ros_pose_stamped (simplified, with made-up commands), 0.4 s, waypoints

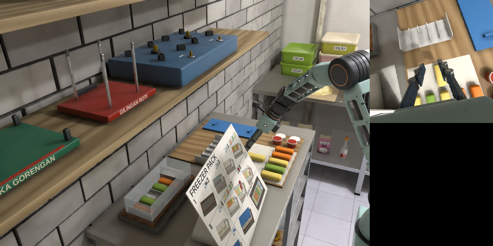R 540 -287 89, 49 0 -87, 1 -100 1, 42. Base. Camera 169 881 825, 45 -77 -46, -87 -48 -5
pose: {position: {x: 0.5396, y: -0.2872, z: 0.0888}, orientation: {x: 0.967, y: 0.004, z: 0.255, w: 0.003}}
gripper: {position: 0.0416}
base: {forward: 0.0000, left: 0.0000, turn_left: 0.000}

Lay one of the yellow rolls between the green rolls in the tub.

pose: {position: {x: 0.5097, y: -0.3047, z: 0.0819}, orientation: {x: 0.967, y: -0.001, z: 0.255, w: 0.004}}
